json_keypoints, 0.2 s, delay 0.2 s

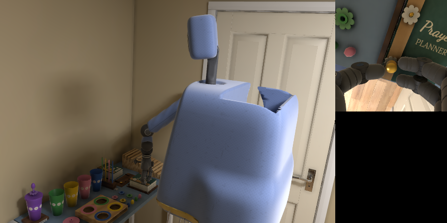R 635 -473 66, -1 0 -100, 30 -95 -1, 18, tips 0 -21 159, 15 20 160, -15 19 160. Base. Camera -346 992 1034, 48 -84 -26, -86 -51 6
{"arm": {"points": [636.2, -473.2, 186.1, 629.5, -454.7, 66.2, 641.1, -490.9, 66.0], "thumb": [0.0, -21.0, 158.5], "index": [15.2, 19.7, 159.9], "middle": [-15.2, 19.2, 159.8]}, "base": [0.0, 0.0, 0.000]}

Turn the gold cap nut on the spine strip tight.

{"arm": {"points": [637.1, -475.4, 185.7, 626.7, -458.4, 65.8, 645.6, -491.5, 65.6], "thumb": [0.0, -20.9, 159.1], "index": [15.2, 19.3, 159.8], "middle": [-15.2, 18.7, 159.8]}}
